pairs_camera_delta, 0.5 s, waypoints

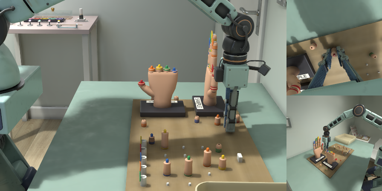R 246 78 1242, 0 93 36, 0 36 -93, 19. Base. Camera 546, 0 -94 -35

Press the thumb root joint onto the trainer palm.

position x=-15 y=-43 z=-7 rotation rx=+0.0 ry=+0.0 rz=-0.1 grip=-18 | base forward=+0 left=+0 turn_left=+0.0
